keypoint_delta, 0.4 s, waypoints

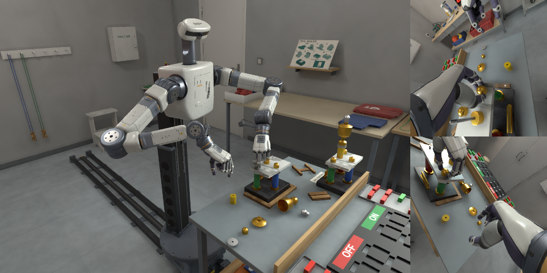R 52 573 966, 0 100 0, 96 0 -29, 32, tips 15 14 125, 15 79 126, 7 44 74, -10 40 66, -21 39 59. L 230 605 1096, 5 100 -2, 27 1 96, 17, tips 15 -29 124, 24 -62 126, 6 -60 125, -10 -43 56, -22 -42 51. Base. Camera 775, -1 38 92, 100 3 0

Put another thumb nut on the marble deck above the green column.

R500500500t500500500i500501500m500500499r500500499l500500500 L503501502503500475490500516t502486496i498510497m500504498r500500500l501501501 B500500500
